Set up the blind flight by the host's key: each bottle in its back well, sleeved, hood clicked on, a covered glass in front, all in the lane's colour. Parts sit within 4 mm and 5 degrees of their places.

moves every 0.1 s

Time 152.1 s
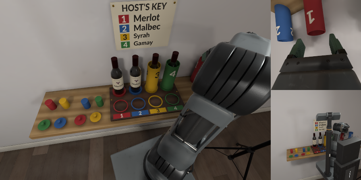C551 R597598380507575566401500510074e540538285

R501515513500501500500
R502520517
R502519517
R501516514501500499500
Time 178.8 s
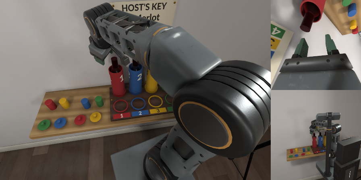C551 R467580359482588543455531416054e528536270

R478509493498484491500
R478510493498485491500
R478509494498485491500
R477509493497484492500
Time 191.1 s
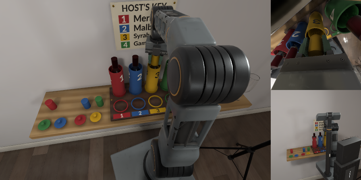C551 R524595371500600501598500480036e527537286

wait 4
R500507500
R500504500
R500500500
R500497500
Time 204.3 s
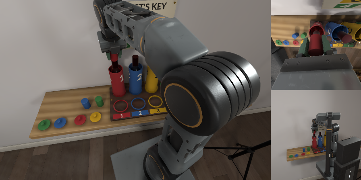C551 R477581363491596527595500532036e524536276

R499501504493500497500
R499502503491500497500
R499504502490500497500
R500505502489500496500
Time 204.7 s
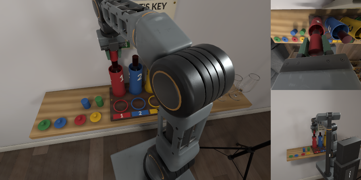C551 R477582364496599513595500532036e520537283

R500505501489500496500
R500504500492500497500
R500503499494500498500
R500502499
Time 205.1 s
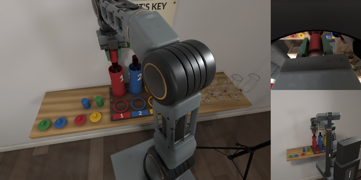C551 R477584364500600501595500532036e517539289

R500501500499500500500
hold
hold
R500505500
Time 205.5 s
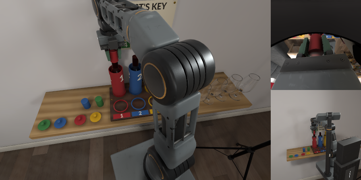C551 R477584364500600500595500532036e517539290

R500510500
R500514500
R500515500
R501515500
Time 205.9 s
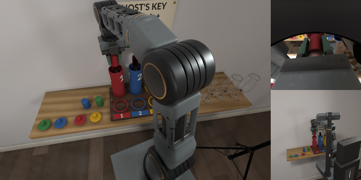C551 R477591364500600500595500532036e517539290

R501513500
R500511500
R500509500
R500509500
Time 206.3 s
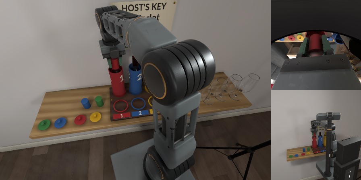C551 R477594364500600501595500532036e517539290

R500512500
R500515500
R500516500
R500515500
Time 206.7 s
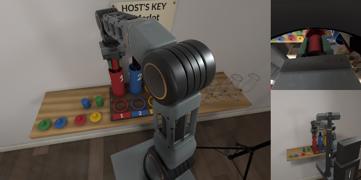C551 R477595364500600501595500532036e517539290

hold
hold
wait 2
R500507500
R500503500
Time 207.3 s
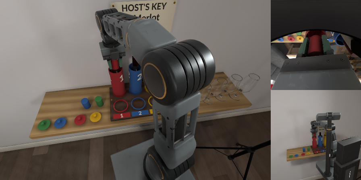C551 R477596364500600501595500532036e517539290

R500499500
R500496500
hold
hold
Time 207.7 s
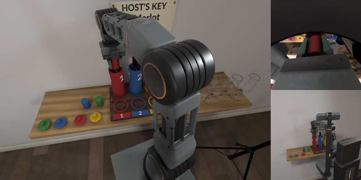C551 R477595364500600500595500532036e517539290

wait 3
R500499500
R500501500500500500512
hold
R501500500
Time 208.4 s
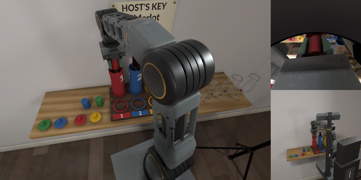C551 R477596364500600500595500532036e517539290

hold
hold
hold
hold
hold
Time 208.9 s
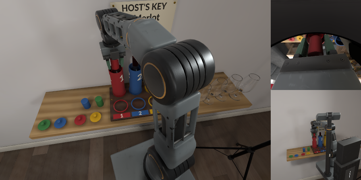C551 R477596364500600500595500532048e517539290

R500494499
R500487499
R500475500
R499467500
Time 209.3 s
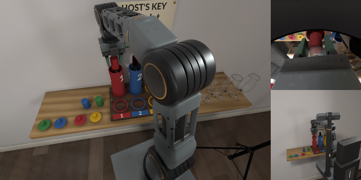C551 R477589364500600500595500532048e517539289

R493465497500499500500
R485470492500497500500
R473484485500492500500
R463498480500487500500
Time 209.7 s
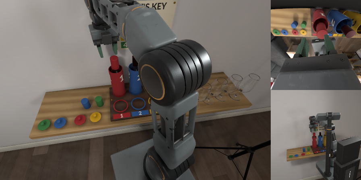C551 R470577360500600501593500538048e515539290

R457508477499485500500
R457514477499484500506
R458519477500483500500
R460523478500483500500
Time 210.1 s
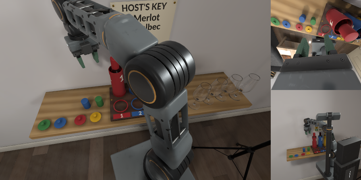C551 R451583350501600500581499559049e509540290

R464529480500484501500
R469535483500486501500
R476541487500491500500
R483547491500496500500
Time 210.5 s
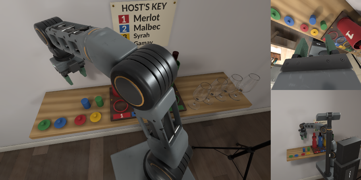C551 R437598343501600500567499574054e503542290

R491549496
R497549498
R499547499
R500541500
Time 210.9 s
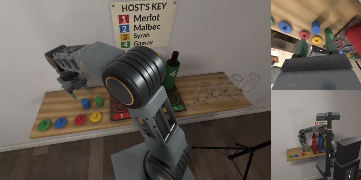C551 R434620342501600500566499575054e498545293

R501530500
R501518500
R500508500
hold
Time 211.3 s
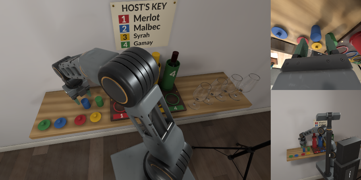C551 R434629342500600500566500575054e496546294

hold
hold
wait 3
R501504500
R501509500
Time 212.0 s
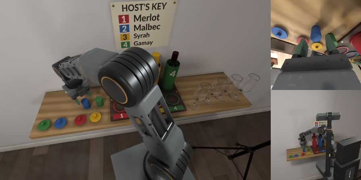C551 R434630342500600500566500575054e496546294

R500517500
R500523500500499500500
R500523500
R500519500
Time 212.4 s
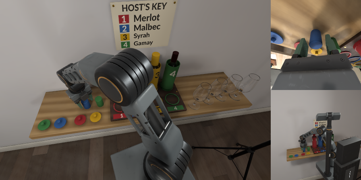C551 R434639342500600500566500575054e493548296

R501515500
R500510500
R500505500
hold
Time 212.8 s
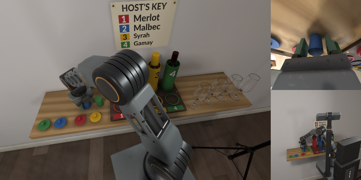C551 R434643342500600500566500575054e492550298

hold
R500500500500500500460
R500500500500500500460
R500500500500500500460
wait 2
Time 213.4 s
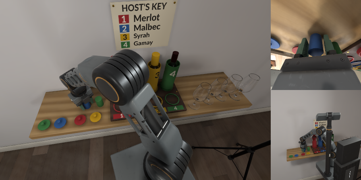C551 R434644342500600500566500575041e492550298

R500500500500500500460
R500500500500500500464
hold
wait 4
R500493500
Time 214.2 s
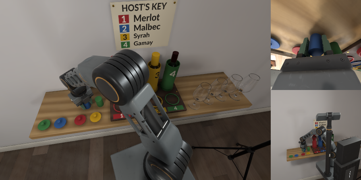C551 R435643342500600500566499575035e492550298

R501485500
R502475500
R504466501
R510457502500501500500
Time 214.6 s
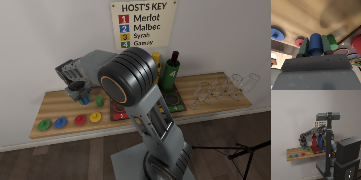C551 R436631342500600500566500575035e496547295

R517452503500503501500
R524453504502506502500
R531457505503509503500
R537462506504511504500
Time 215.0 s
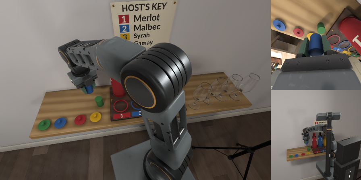C551 R448610344496600504574500568035e508540288

R541466508505512504500
R543468508505513503500
R544470508505513503500
R545470509505513503500
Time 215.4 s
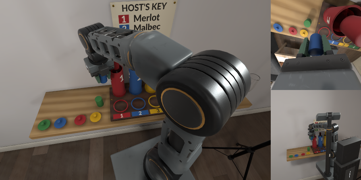C551 R467596347492599513585500552035e523536277

R545470509506513503500
R544470511506513502500
R543470514506513502500
R541471521506512502500
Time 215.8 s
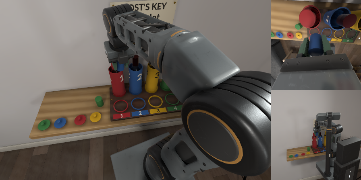C551 R487583352491597524594500534035e530536266

R539472526506511501500
R532478529504508500500
R524486528502505500500
R515497521501503500500
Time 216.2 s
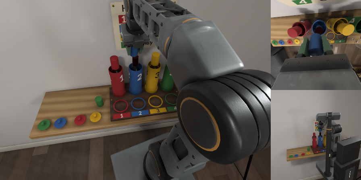C551 R500575363493595529597500524035e528536267

R509504512
R504504505
hold
hold
hold
